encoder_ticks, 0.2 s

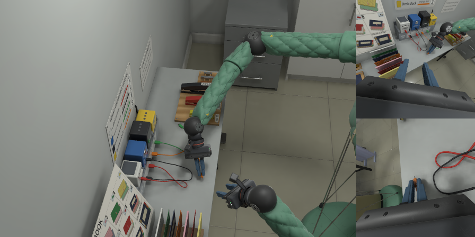R joints 77 23 -101 83 -64 50 -43, 780 111 34, -21 59 -78, 97 3 -24, 8. L joints 12 47 10 126 -105 80 -12, 674 390 312, 58 -53 -62, -67 -74 0, 36. Torso joints 733. Base. Camera 676 1387 1724, 11 -68 -72, -99 -12 -3
2920,2310,900,2993,1318,2616,1561,8,2182,2582,2158,3485,849,2957,1912,36,733,0,0,2048

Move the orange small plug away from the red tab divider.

2920,2308,898,2994,1325,2611,1595,0,2182,2582,2158,3485,849,2957,1911,36,733,0,0,2048
